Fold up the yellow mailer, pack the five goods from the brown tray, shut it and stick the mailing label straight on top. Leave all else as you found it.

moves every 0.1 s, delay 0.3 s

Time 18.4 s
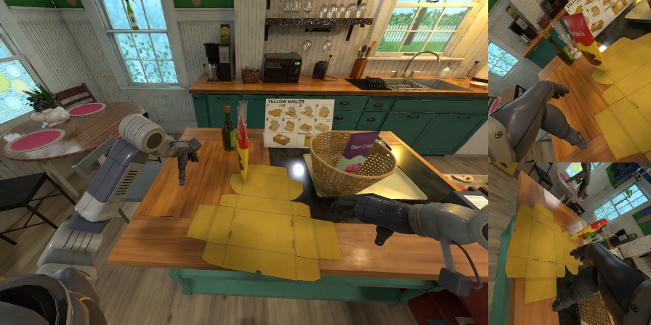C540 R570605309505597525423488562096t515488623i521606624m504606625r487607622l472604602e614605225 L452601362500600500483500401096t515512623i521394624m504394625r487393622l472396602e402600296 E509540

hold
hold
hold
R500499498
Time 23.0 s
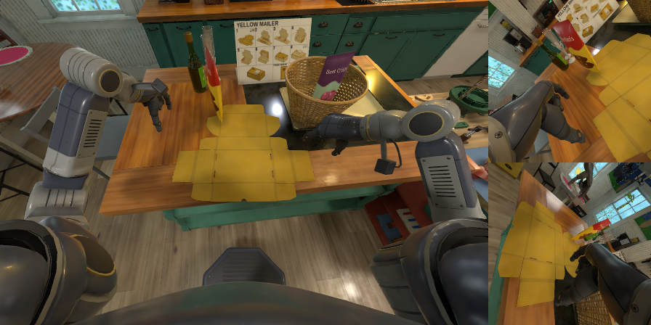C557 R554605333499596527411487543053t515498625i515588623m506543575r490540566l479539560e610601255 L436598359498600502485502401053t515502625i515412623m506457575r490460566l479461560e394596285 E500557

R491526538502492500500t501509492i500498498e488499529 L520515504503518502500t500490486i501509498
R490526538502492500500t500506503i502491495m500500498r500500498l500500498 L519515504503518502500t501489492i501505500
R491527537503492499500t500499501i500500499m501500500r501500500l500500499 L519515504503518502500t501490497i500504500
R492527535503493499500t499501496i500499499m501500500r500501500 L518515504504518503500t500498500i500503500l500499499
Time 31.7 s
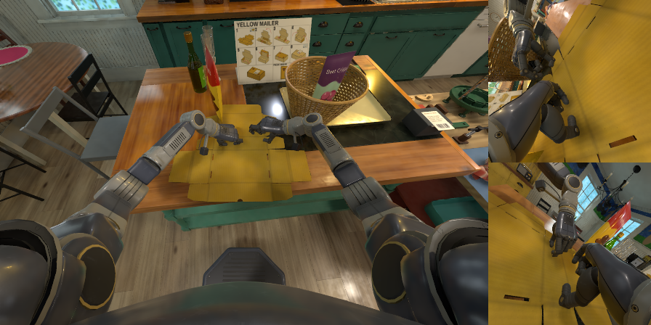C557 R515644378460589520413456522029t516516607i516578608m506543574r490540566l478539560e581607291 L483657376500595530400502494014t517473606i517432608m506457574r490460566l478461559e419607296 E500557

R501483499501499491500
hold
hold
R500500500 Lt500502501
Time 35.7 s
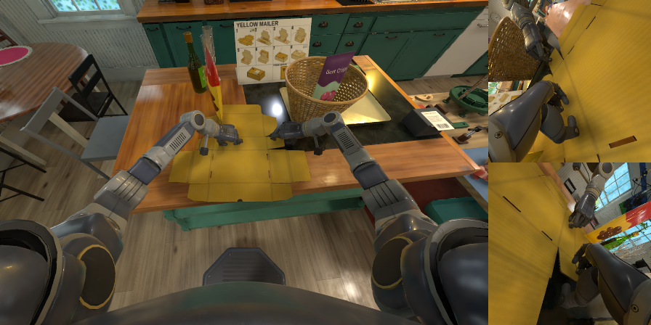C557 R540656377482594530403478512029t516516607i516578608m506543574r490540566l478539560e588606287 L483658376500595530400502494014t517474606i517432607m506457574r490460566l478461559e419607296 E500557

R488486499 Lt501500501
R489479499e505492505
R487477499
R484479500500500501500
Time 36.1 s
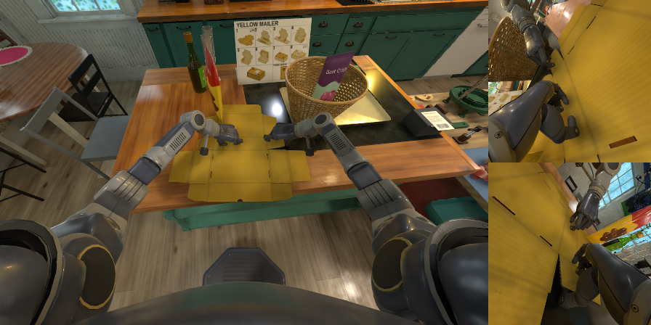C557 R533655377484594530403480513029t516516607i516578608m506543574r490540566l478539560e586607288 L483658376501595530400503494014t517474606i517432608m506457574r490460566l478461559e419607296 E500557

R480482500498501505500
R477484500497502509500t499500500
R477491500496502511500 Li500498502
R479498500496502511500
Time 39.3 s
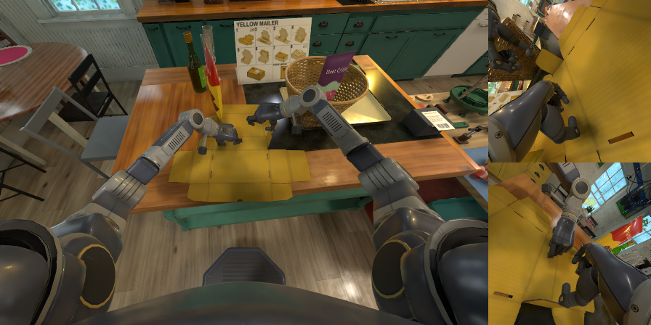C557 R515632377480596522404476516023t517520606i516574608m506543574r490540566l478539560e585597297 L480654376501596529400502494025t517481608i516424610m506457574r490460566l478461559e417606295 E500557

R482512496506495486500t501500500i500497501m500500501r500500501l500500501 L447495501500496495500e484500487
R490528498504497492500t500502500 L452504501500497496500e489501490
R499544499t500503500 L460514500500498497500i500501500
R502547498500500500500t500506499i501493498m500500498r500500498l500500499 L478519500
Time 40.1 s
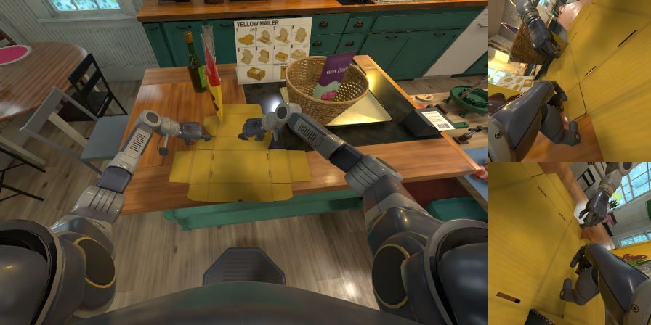C557 R508654376500596529400498507011t517528606i518564607m506543573r490540565l479539559e578600299 L449657377508595530402512487029t516484607i516422608m506457574r490460566l478461559e407608286 E500557

Rt500498501 Lt501501500
Ri499503502 L501502500
Rt501498502i499504502
Rt501498503 L501502500t502501500
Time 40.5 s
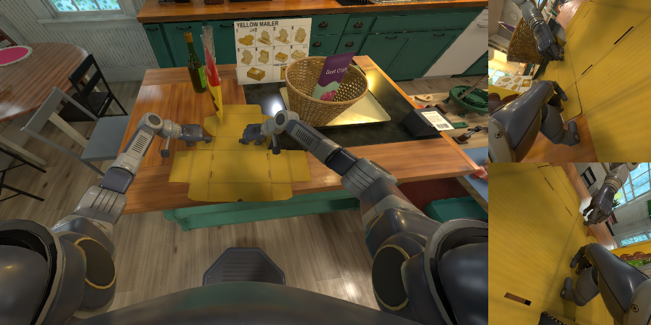C557 R508658377500595530400498507012t517528605i518565606m506543574r490540566l479539560e577601300 L449658378507595531402512487029t515483607i516422608m506457574r490460566l478461559e408609287 E500557

Ri499505503 L504502500
Rt501497503i499505503 L507502500
R501506499 L509502499
Ri499505503 L509502499
L507502499
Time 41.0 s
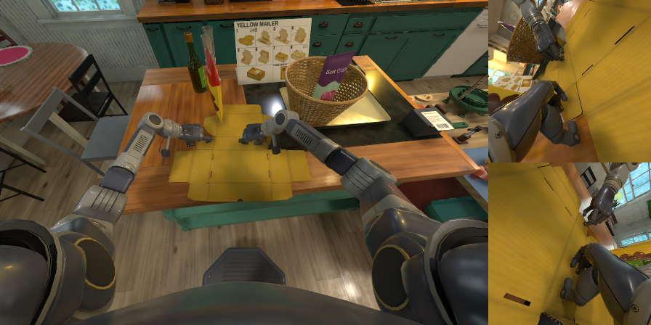C557 R507658377500595530400498507013t517527606i517566607m506543574r490540566l478539560e577601300 L450657378507595530402512487030t516484607i516422608m506457574r490460566l478461559e408609287 E500557

Rt501497503 L505501499
Rt501497503i499505503 L505495499
L506487499
Rt501497503i499505503 L507482499
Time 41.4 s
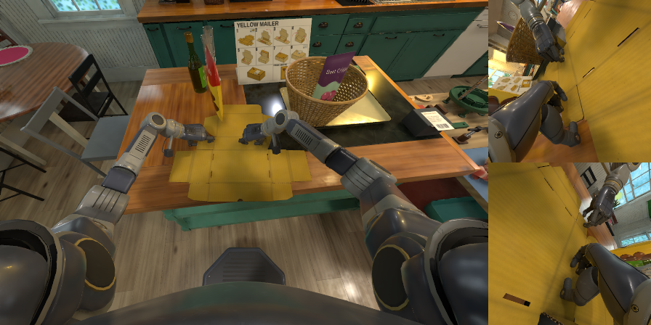C557 R508658377500595530400498507013t517527606i517567607m506543574r490540566l478539560e577601300 L452657378507595531402512486031t516485607i516422608m506457574r490460566l478461559e409609288 E500557

L509481499t501498499
Ri499505503 L512483499t501497499
L514485499e498495504
L516487500t501496498e498494505
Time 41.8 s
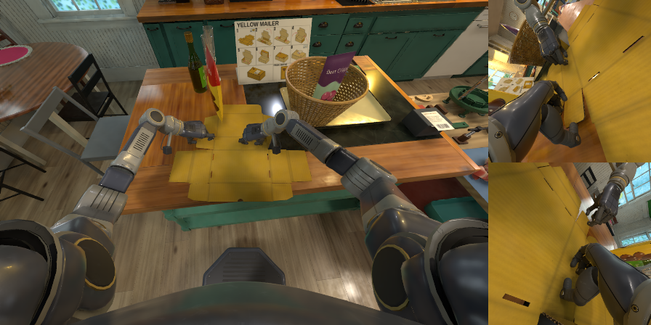C557 R508658377500596530400498507014t517527606i517567607m506543574r490540566l478539560e577601300 L453651378507595531402512487032t516486608i516422608m506457574r490460566l478461559e408608288 E500557

Ri499506503 L515489500
L503494499500500498500t501496498
L489503499500501496500
Ri499505503 L479513499500502493500t501499499
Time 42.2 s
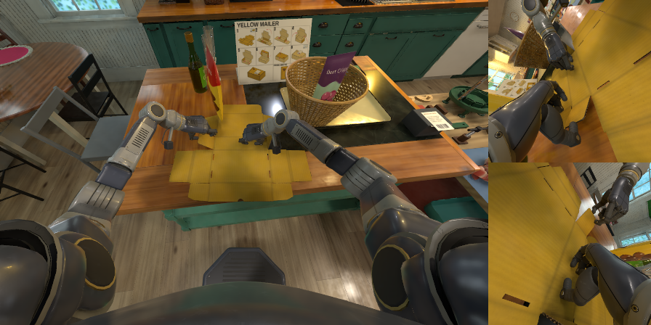C557 R508658377500595530400498507014t517527606i517567608m506543574r490540566l478539560e577601300 L457645378507595531402512487030t516484607i516422608m506457574r490460566l478461559e407606290 E500557

Rt501496503 L478517499500502492500
L486512499500501495500t499502501
Rt501495502 L496504500t499503501
hold
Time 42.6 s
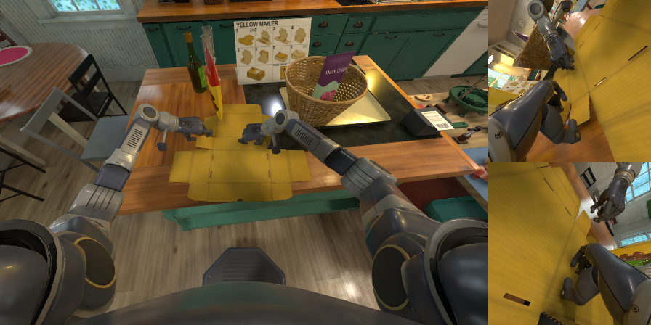C557 R507657377500596530400498507014t517527606i517568608m506543574r490540566l478539560e577601300 L451648378515594530403519489027t517481606i516422608m506457574r490460566l478461559e406607288 E500557

Ri499504503 L501500500
hold
hold
hold
L500501500
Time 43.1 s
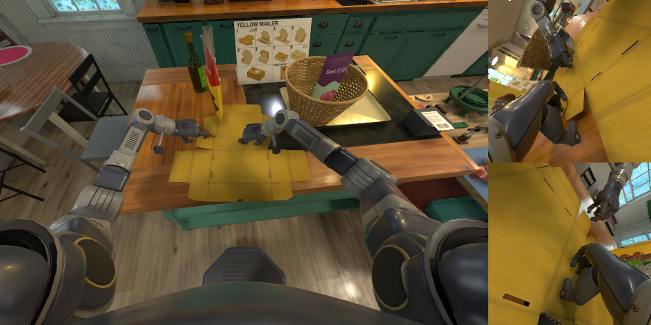C557 R507657377500595530400498507014t517526606i517568608m506543574r490540566l478539560e577601300 L449650378518594530403522489029t516484607i516422608m506457574r490460566l478461559e407608287 E500557

hold
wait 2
L503512500
L507522500
L512517500500500501500
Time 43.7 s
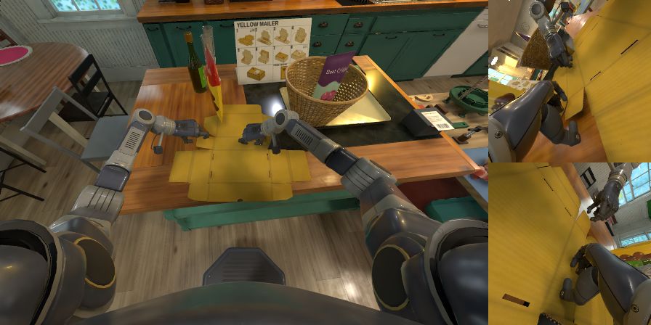C557 R507658377500596530400498507014t517526606i517568608m506543574r490540566l478539560e577601300 L449651378518594530403522489029t516484607i516422608m506457574r490460566l478461559e407608287 E500557

L515505500500499502500
Rt500496502 L517499499
L516495500
L513486500
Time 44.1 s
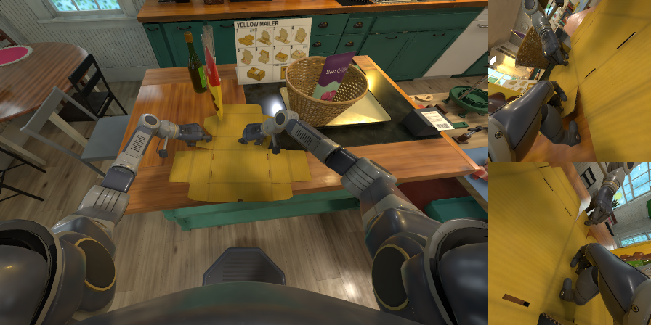C557 R507658377500595530400498507014t517526606i517568608m506543574r490540566l478539560e577601300 L452657378517594530403521489029t516484607i516422608m506457574r490460566l478461559e410609288 E500557

L511479499e495494503
L513477499
Rt500497501 L517479500
L521482501499499495500
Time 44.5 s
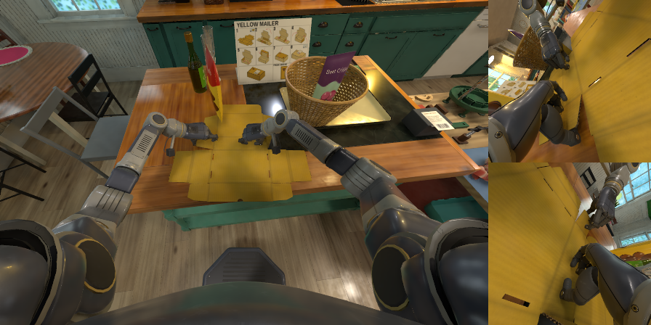C557 R507657377500596530400497507015t517526606i517567608m506543574r490540566l478539560e577601300 L458654378516594530403520488030t516484607i516422608m506457574r490460566l478461559e410610288 E500557

L522485501497498491500
Rt500497500i499505503 L522492501496498489500
Rt500499500i500500501 L522498501496498489500t499499500
Rt500503499i500496499m500500497r500500497l501500498 L520503501496498489500
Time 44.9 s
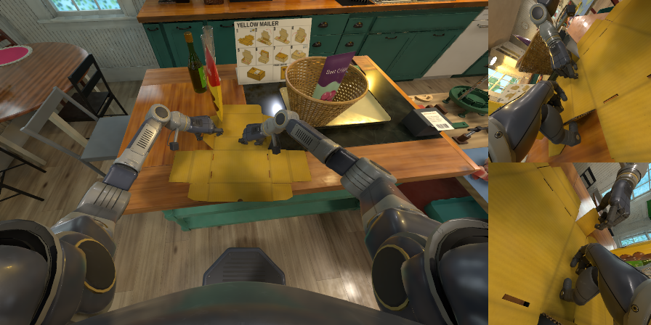C557 R507658377500595530400497507015t517526606i517567608m506543574r490540566l478539560e577601300 L465645378519594529404523487030t516484607i516422608m506457574r490460566l478461559e410608289 E500557

Rt500506499i501494498 L518507501496497489500
Ri501494498m500500497r500500497l501500497 L515511501496497490500
Rt501504500m500500497r500500497l501500497 L511512501496497490500
Rt501502501i500500501m500500497r500500497 L507512500496498490500
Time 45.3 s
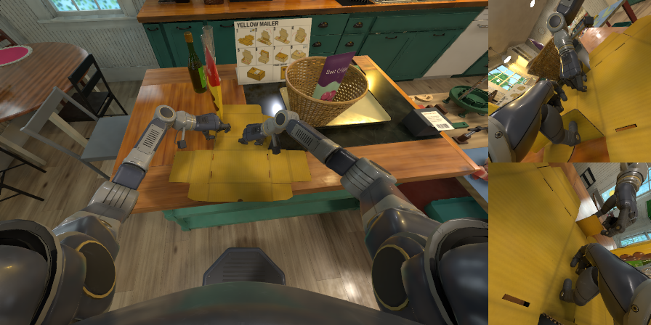C557 R507658377499595530400497507015t517525605i517567607m506543574r490540566l479539560e577601300 L475643378533591524409538482029t516484607i516422608m506457574r490460566l478461559e415610290 E500557

Rt501500502i499502502m500500497r500500497l500500498 L504512500496498492500t500501500
Ri499503502m500500497l500500498 L502510500498499495500t501501500
Rt501498502m500501499r500501499l500501499 L502508500
Ri499504502m500500501l500501500 L501505500t501501500
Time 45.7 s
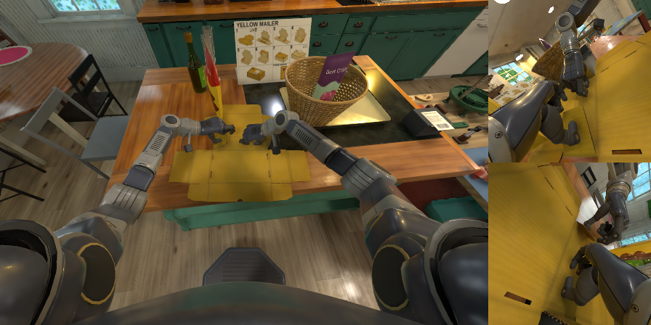C557 R508658377500596530400498507008t516530604i518562605m506543569r490540561l479539556e577601300 L480649378548586519418551475029t515483607i516422608m506457574r490460566l478461559e420613290 E500557

Rt501497502m500500503r500501501l500500501 L500500499500500501500
Rr500500502l500500502 L495488498501502506500
Rm500500503r500500503l500499502 L491476498503504511500e483489503
Rl500500502 L490469498504504513500t500501500
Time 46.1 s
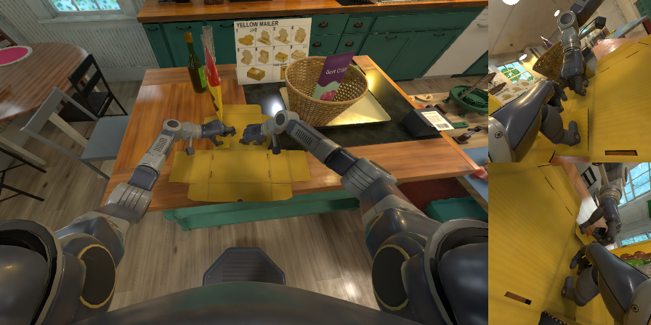C557 R508658377500596530400498507008t516530604i518563605m506544568r490540560l479540554e577601300 L481651378550585518419553474029t516484607i516422608m506457574r490460566l478461559e421613291 E500557

Rm500500502r500500502 L492470498503504515500
Ri499503502m500500502l501500502 L494470498502504515500t499500500
Rr500500501 L496472499502503514500
L498483499501501509500
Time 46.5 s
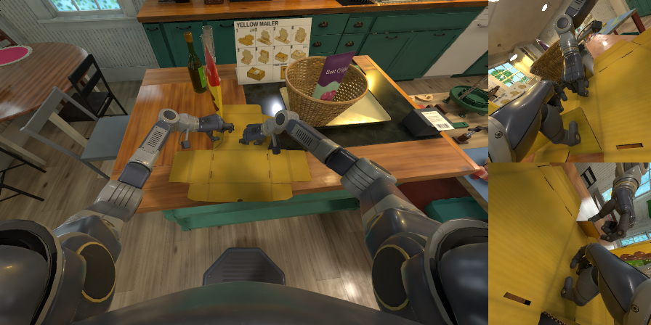C557 R508658377500596530400498507010t516529604i518564605m506543571r490540563l478539557e577601300 L477641378536591520410540481030t516484607i516422608m506457574r490460566l478461559e414608293 E500557

Rr500500501
Ri499503502 Lt501500500
Rm500500501
hold
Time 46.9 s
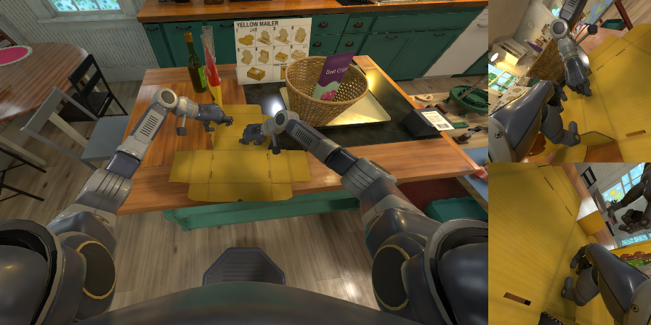C557 R507658377500596530400498507010t516529604i518564605m506543572r490540564l479539558e577601300 L475632378521595521404524484030t515484607i516422608m506457574r490460566l478461559e411602296 E500557

hold
hold
R499491498 L493501480498500501500e490504489
R499478497 L486503460496501503500e481511475
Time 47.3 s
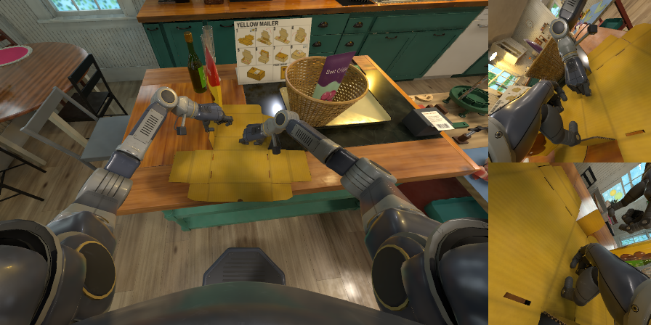C557 R508658377500596530400498507009t516529604i518564605m506543573r490540565l479539559e577601300 L475632377521595521404524484030t516484607i516422608m506457574r490460566l478461559e411602296 E500557

R499474487498500500500t501498501i500502501m500500501r500500501l500500501 L483503452495501504500e482514470
R499481472496500500500t500499500 L484503451494501504500e486513470
R501491461494500500500t500499500 L485503452494500503500e489512469
R502498453492500500500 L485504453494500504500e491512468
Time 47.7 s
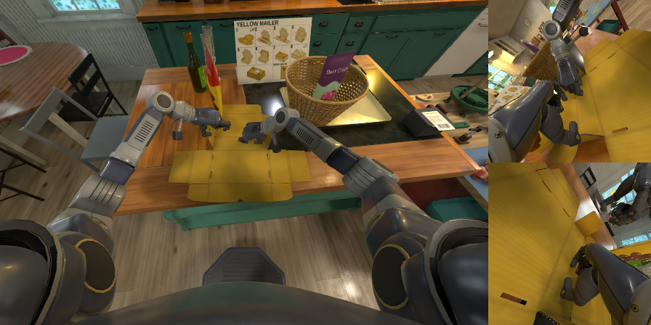C557 R507652375500596529400498507013t517528606i517567607m506543573r490540565l479539559e580598299 L471633366518597517403521484030t516484607i516422608m506457574r490460566l478461559e405606285 E500557

R502501449492500500500 L484505453494501504500e493511468
R501502448492500500500 L484505453495501504500e495511467
R501502448491500500500 L484506455495501504500e498511467
R501501448491500500500 L483510459495501503500e501510468
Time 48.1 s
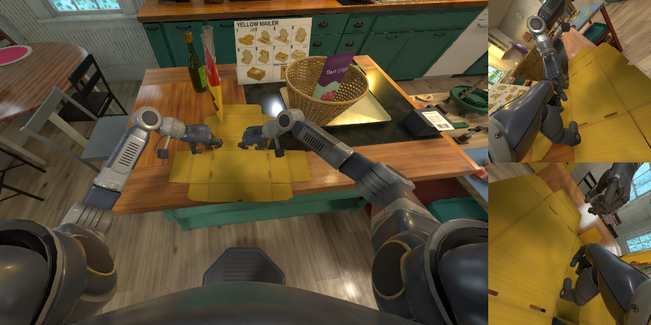C557 R507649357500598519400499507014t517527606i517568608m506543574r491540566l479539559e588602292 L463635345513599510402514483030t516484607i516422608m506457574r490460566l478461559e400613271 E500557

R501502450491500500500 L483519470495501502500
R501505454492500500500 L482529481
R501512469495500500500 L482536490498500501500
R501519485497499499500e500506491 L485538497
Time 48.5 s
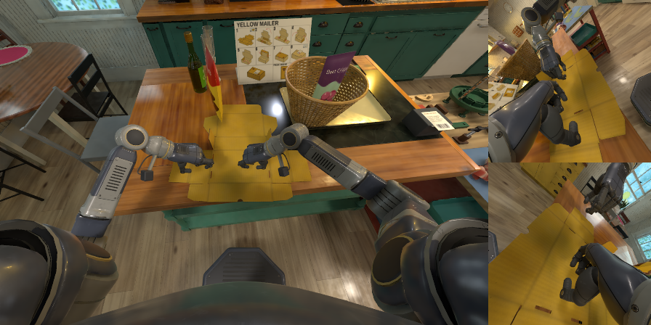C557 R507650337500600509400499508014t517527606i517568608m506543574r491540566l479539559e592606284 L456638329509600504402509483030t516484607i516422608m506457574r490460566l478461559e400617259 E500557

R500520495e499503497 L493532499
R500517499 L499523499
R501509499 L502511499
Rt500500501
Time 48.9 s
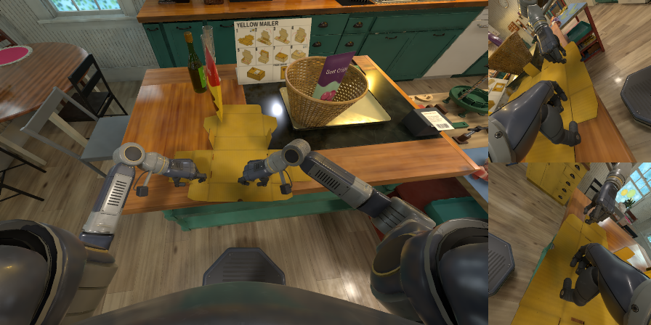C557 R507656322500600500400500507014t517527606i517568608m506543574r491540566l479539559e593610276 L448655324507600501402507483030t516484607i516422608m506457574r490460566l478461559e405622249 E500557

hold
R501505499 L501503500
Ri499500502
L504503500
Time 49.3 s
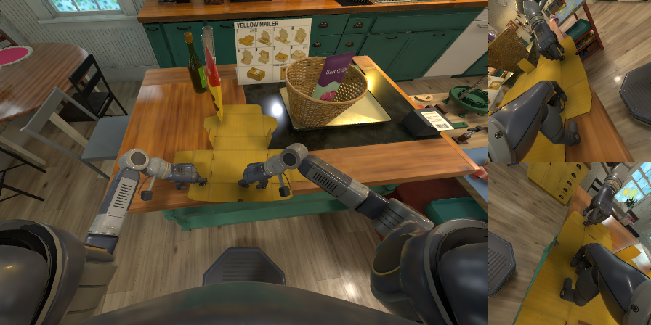C557 R507659323500600501400500507014t517527605i517568606m506543574r491540566l479539559e593611276 L449658324507600501402507483029t515484607i516422608m506457574r490460566l478461559e406622249 E500557

Rt500499502 L508503500
Ri499500503 L510503499
L510503499
Ri499501503 L507503499
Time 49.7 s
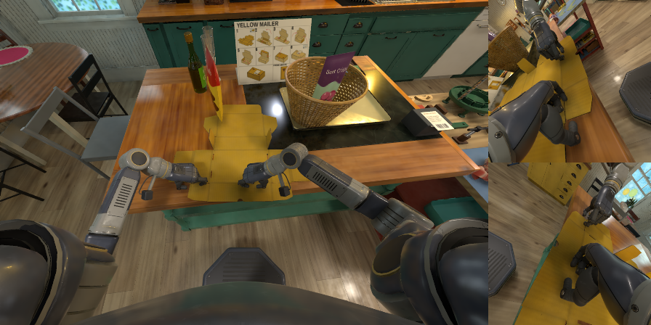C557 R507658323500600500400500507014t517527606i517567607m506543574r491540566l479539559e593611276 L450658324506600501402506483029t516484607i516422608m506457574r490460566l478461559e406622250 E500557

Rt501499502 L505502499
L505495499
L506488499
Rt501499501i499502502 L507482499e494496504
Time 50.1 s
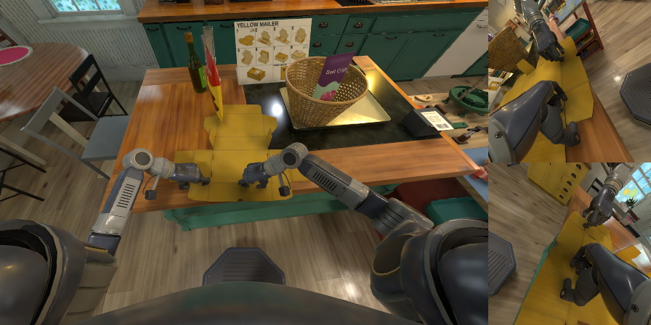C557 R507658323500600500400500507014t517526606i517567607m506543574r491540566l479539559e593611276 L451658324506600501402506483030t515485607i516422608m506457574r490460566l478461559e407623250 E500557

Ri499503502 L509481499t501497499
L512483499
Ri499503503 L514484499t501496498
Ri499504503 L515486499
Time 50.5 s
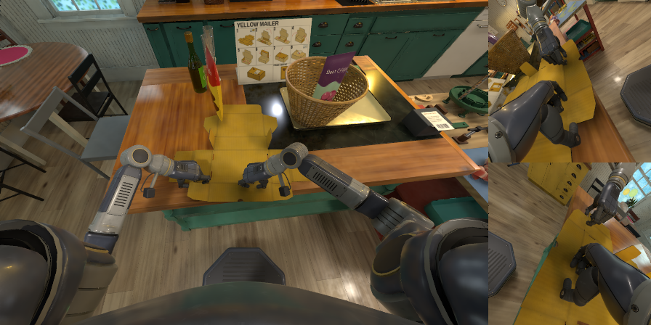C557 R507658323500600500400500507014t517526606i517566607m506543574r491540566l479539559e594611276 L453652324506600501402507483032t516486608i516422608m506457574r490460566l478461559e405621251 E500557

L514489499t501495498
L503494499500500497500t500495498
Ri499505503 L491501499500500495500
L481512499500500493500
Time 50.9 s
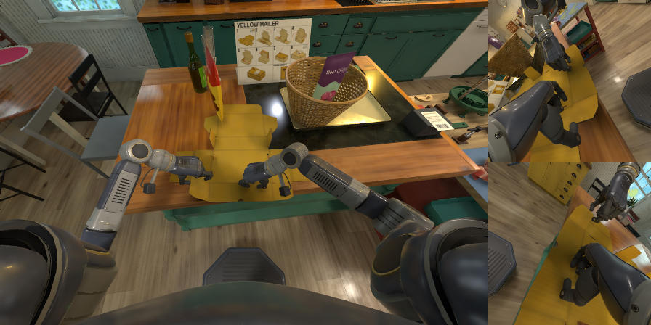C557 R508658323500600500400500507014t517526606i517566607m506543574r491540566l479539559e594611276 L456646324506600501402506483031t516485607i516422608m506457574r490460566l478461559e404620255 E500557

Ri499505503 L477518499500500492500t500501500
L485513499500500495500t500503501
hold
Ri499506503 L500500500500500500500
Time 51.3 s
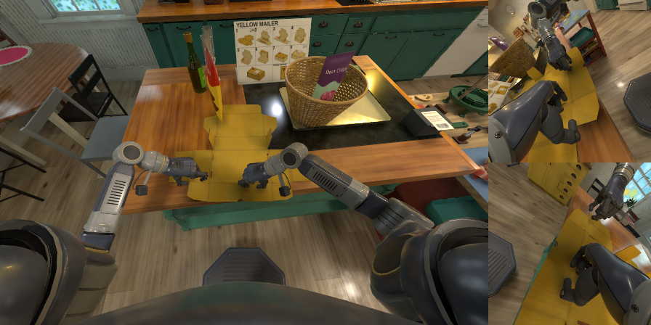C557 R507658323500600500400500507014t517526606i517567607m506543574r491540566l479539559e593611276 L449650324516599501403516483027t516481606i516422608m506457574r490460566l478461559e405622250 E500557

Ri498506504
L501501499
L504512499
L507521499e507504496
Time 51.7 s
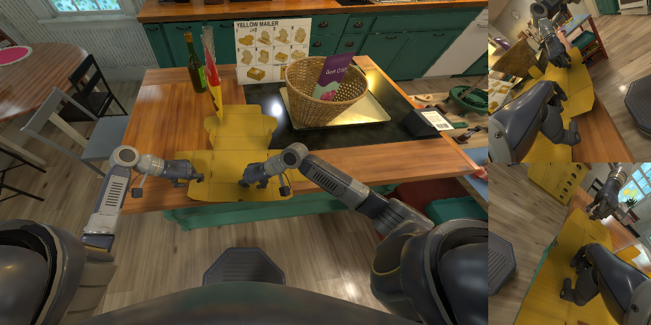C557 R507658323500600500400500507014t517527606i517567607m506543574r491540566l479539559e593611276 L448651324517598501403517483029t516484607i516422608m506457574r490460566l478461559e405622249 E500557

L512515500500500501500e505504498
Ri498507504 L515505500500500502500e504503501
L516499499e504502502
L515495500e503501502
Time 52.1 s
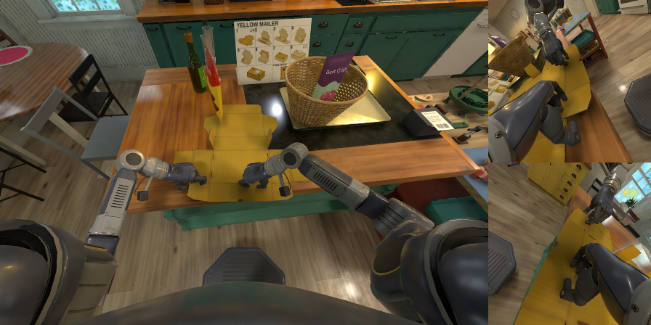C557 R507658323500600500400500507014t517527606i517567607m506543574r491540566l479539559e593611276 L450657324517599501403517483029t516484607i516422608m506457574r490460566l478461559e407623248 E500557

L513486500e499500504
L511479499e496498506
Rt501498502 L513478499e496497508
Ri498508505 L517479500500499499500e498498508
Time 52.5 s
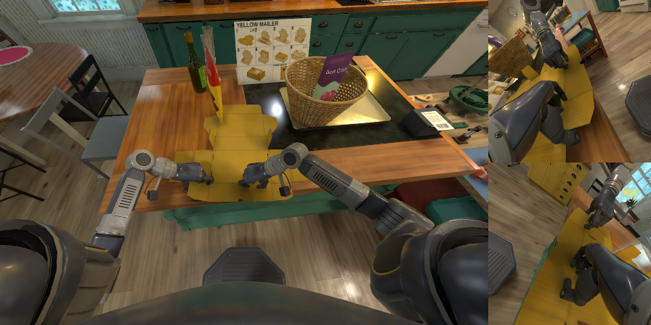C557 R507658323499600500400499507014t517527606i517567607m506543574r491540566l479539559e593611276 L457656324516599501403515483029t516484607i516422608m506457574r490460566l478461559e409624249 E500557

L520482501501497495500t499500500
L521486501501495492500
L522491501500495490500
L522497501500495490500
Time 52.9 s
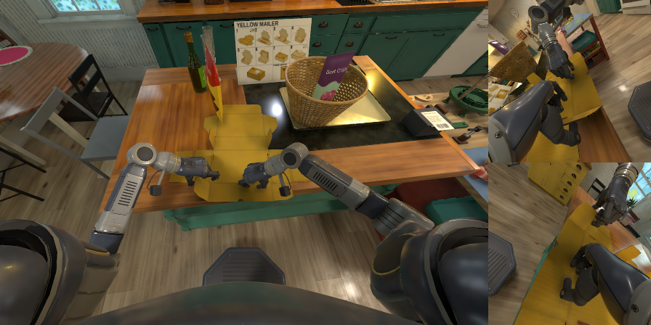C557 R507658323500600500400500507013t517527606i517567607m506543574r491540566l479539559e593611276 L464646324517599501403517482030t516484607i516422608m506457574r490460566l478461559e407623252 E500557

Ri498509504 L520503501500495490500
L517507501500495490500t500499500
L514510500500496490500
Rt501497501 L510513501499496491500
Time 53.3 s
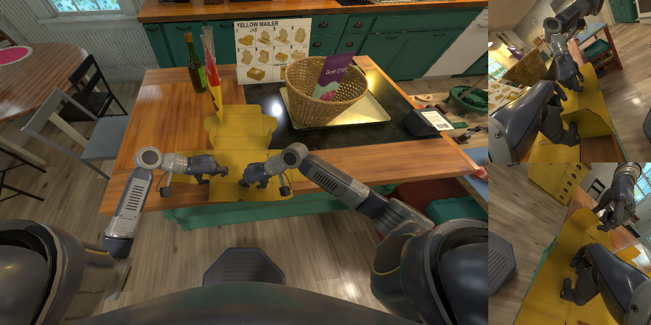C557 R507658323499600500400499507013t517527607i517567608m506543574r491540566l479539559e593611276 L475644325533594503409533474030t515484607i516422608m506457574r490460566l478461559e417627249 E500557

L506513501499496492500t501500500
Ri498509504 L504512500500497492500e519505491
L503510500500498495500
L502508500
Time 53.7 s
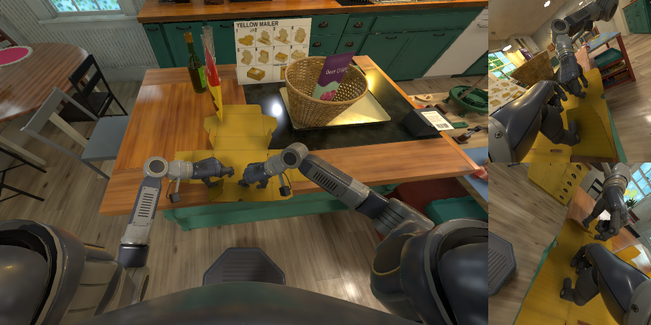C557 R507658323499600500400499507014t517526606i517567607m506543574r491540566l479539559e593611276 L480649325546589505417545468029t515483607i516422608m506457574r490460566l478461559e428631243 E500557

hold
L499499499
L494488498502503505500
L490476497503506511500t500501500
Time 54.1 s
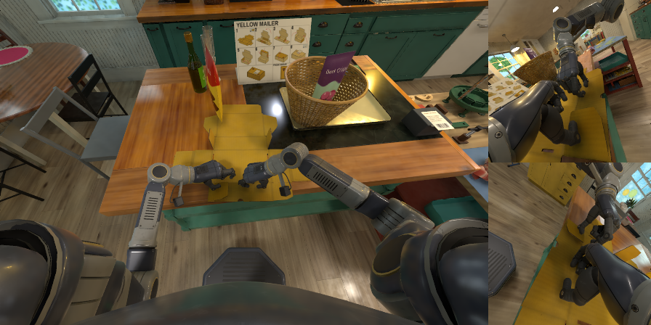C557 R507658323499600500400499507014t517526606i517567607m506543574r491540566l479539559e593611276 L481652325550587505419548466029t516483607i516422608m506457574r490460566l478461559e431632242 E500557

L490470497503507513500
L492470498503506513500
Ri498510505 L494470498503505514500
Rt500498501 L496472498502505513500
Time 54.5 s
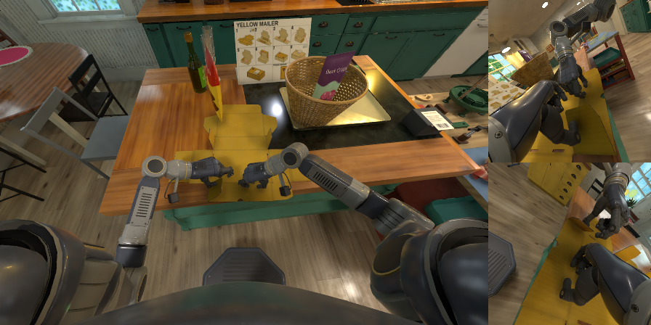C557 R507658323499600500400499507014t517526606i517567607m506543574r491540566l479539559e593611276 L478645325540592506412540473029t516484607i516422608m506457574r490460566l478461559e424630245 E500557

L498484499501503508500
L499495500
hold
hold
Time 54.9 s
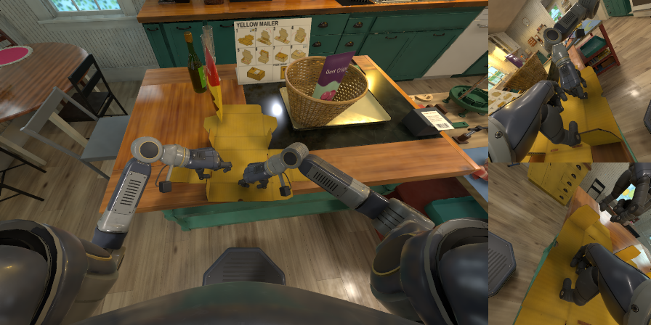C557 R507658323499600500400499507014t517526606i517567607m506543574r491540566l479539559e593611276 L475632324521597507404522481030t516484607i516422608m506457574r490460566l478461559e409623257 E500557

hold
hold
Rt500499501
R502500499t499490502i497519503 Lt501493499i501507500
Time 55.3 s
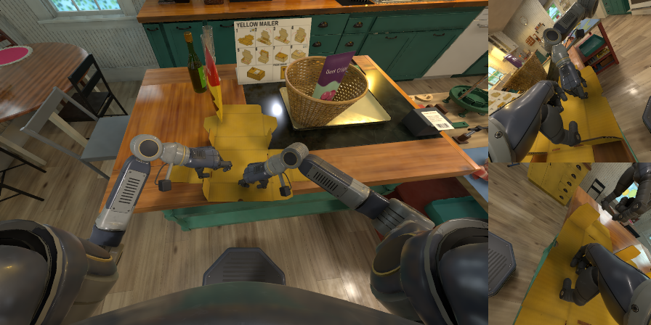C557 R507658323499600500400499507015t517526606i517568607m506543574r491540566l479539559e593611276 L475632324521598507404522481030t516484607i516422608m506457574r490460566l478461559e408622258 E500557

R507488499t498488501i496524502 Lt500495500i500502500
R517481500500502500500i497521500 L504500499499502503500t500493499i501507498m500500498r500500498l501499499
R534483501501504502500t499497499i500501498 L513501497498505509500t500498500i500505500m500499500r500501500l501500500
R546489501501505503500i501490498e522495468 L519505496497508513500t500498500m500500501r500500501
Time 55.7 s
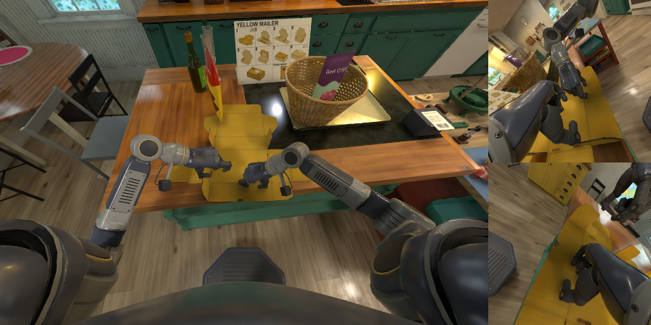C557 R508657322500600500400500507025t517521608i516578610m506543574r491540566l479539559e594610275 L475632324521598507404522481025t516481607i516425608m506457574r490460566l478461559e408622258 E500557

R552493501500505504500i502488498e520494466 L520509496497508514500i500503501m500500501r500500501l500500501
R551500502500504503500t500501500 L515519497497506510500t500498500
R546509502500503502500 L506536498498503505500t501497500e505504498
R533517500500502501500i500499500 L499546498500501501500t501495498i501506498m500500498r500500499l500500499e506511482
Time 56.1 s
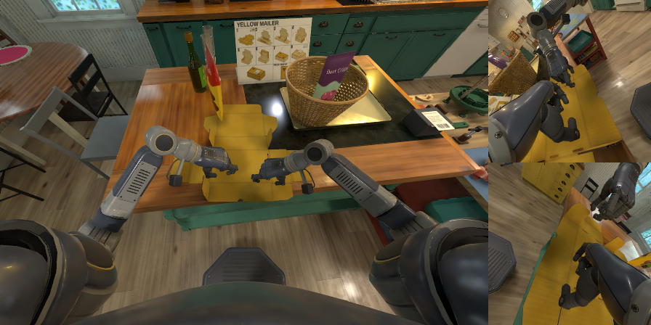C557 R524650323496600501401496513033t516515607i515583608m506543574r491540566l479539559e601608266 L481634323507600502401507489019t516477606i517431608m506456574r490460566l479461559e406618268 E500557

R514520499 L498543498t501499500i500501500m499500500r500499500l501500500e507512479
R501517499 L499534499t500498499i500503499m500500499r500500499e507510485
R498509500 L499524500t500501501i500497501m500500501r500500501l500500501e505506491
L499514500i500498501
